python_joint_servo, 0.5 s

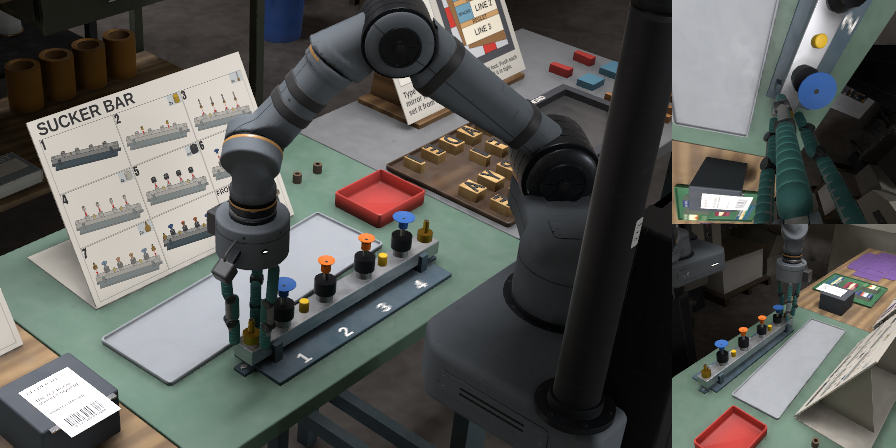R joints 47 -93 44 97 -12 45 61, 441 173 64, 0 0 -100, -44 -90 0, 34. Torso joints 823. Camera -469 1065 1046, 55 -64 -53, -74 -67 5
arm.servo_j([0.812, -1.624, 0.776, 1.699, -0.205, 0.778, 1.064])
arm.gripper.move(0.034)
torso.move(0.823)

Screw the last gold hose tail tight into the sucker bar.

arm.servo_j([0.723, -1.538, 0.745, 1.773, -0.199, 0.732, -0.020])
